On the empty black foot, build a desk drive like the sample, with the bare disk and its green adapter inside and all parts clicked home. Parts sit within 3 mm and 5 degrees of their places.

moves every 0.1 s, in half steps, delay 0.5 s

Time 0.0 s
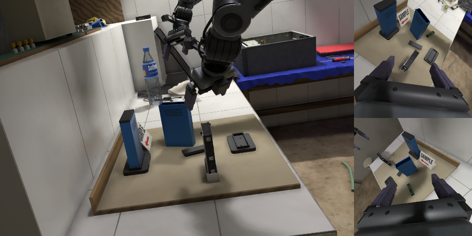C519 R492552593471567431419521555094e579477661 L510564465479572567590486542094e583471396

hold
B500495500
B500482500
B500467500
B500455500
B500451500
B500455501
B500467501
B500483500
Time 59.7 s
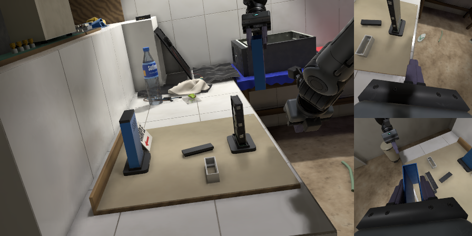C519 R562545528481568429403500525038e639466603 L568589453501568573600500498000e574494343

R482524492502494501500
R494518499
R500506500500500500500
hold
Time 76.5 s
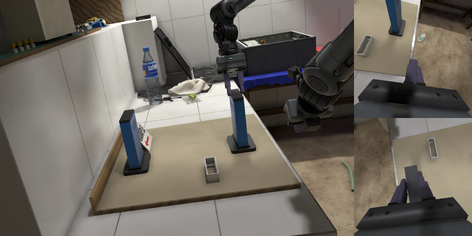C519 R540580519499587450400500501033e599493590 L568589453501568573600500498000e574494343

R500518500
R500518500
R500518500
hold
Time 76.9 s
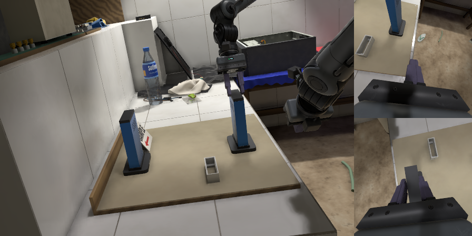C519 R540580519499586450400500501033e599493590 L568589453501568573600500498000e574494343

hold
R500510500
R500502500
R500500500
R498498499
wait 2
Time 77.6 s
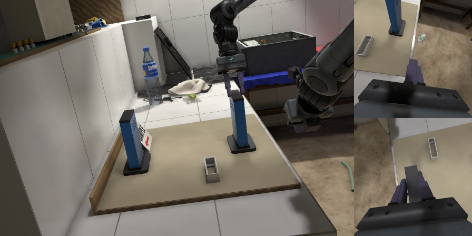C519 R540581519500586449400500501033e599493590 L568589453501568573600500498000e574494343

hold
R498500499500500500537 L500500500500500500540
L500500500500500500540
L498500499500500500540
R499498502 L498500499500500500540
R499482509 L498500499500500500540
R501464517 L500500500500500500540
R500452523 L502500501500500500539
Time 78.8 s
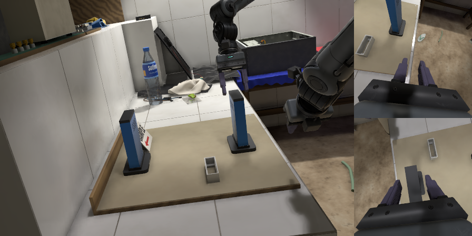C519 R540578520499586449400500501069e600493590 L567589453501568573600500498038e574494343

R500432519
R500444516
R500460512
R500480507
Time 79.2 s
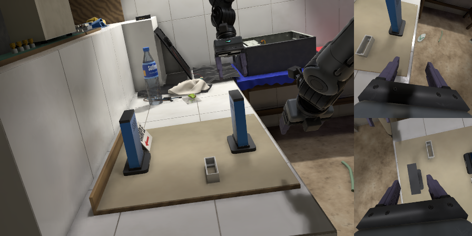C519 R540566525499586450400500501070e603487594 L568589453501568573600500498070e574494343

hold
hold
hold
hold
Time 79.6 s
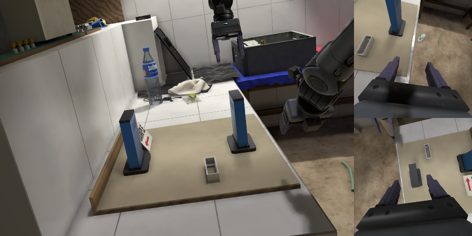C519 R540551530499586450400500501070e606481596 L568589453501568573600500498070e574494343

L499500502
L501500503
hold
hold
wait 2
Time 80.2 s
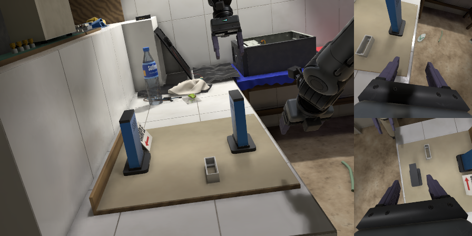C519 R540549531499586450400500501070e607480596 L568589453501568573600500498070e574494343

hold
hold
hold
hold
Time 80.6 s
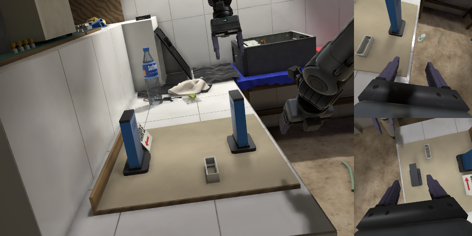C519 R540549531499586450400500501070e607480596 L568589453501568573600500498070e574494343

hold
hold
hold
hold
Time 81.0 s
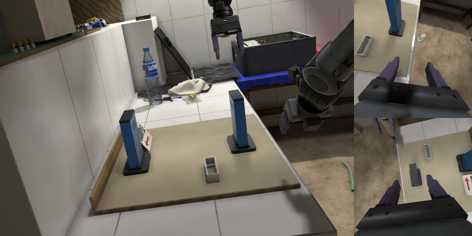C519 R540549530499586450400500501070e607480596 L568589453501568573600500498070e574494343

done
